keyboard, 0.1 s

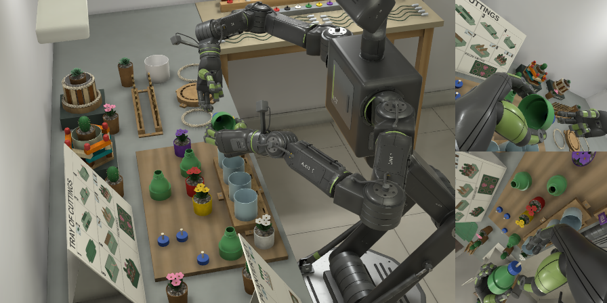R -88 998 1626, 20 8 -98, -23 97 3, 46, tips 15 16 124, 24 77 126, 6 77 125, -10 40 66, -21 39 59. L -49 993 1477, -21 23 95, 95 -16 25, 57, tips 14 -8 124, 24 -79 125, 7 -80 125, -10 -43 56, -22 -41 51. Base. Camera 1301, -2 59 81, 100 4 0

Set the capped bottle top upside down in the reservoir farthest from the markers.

R> a3 w12 i6 q1 j5 L> d5 f1 s5 k8 l2 x15
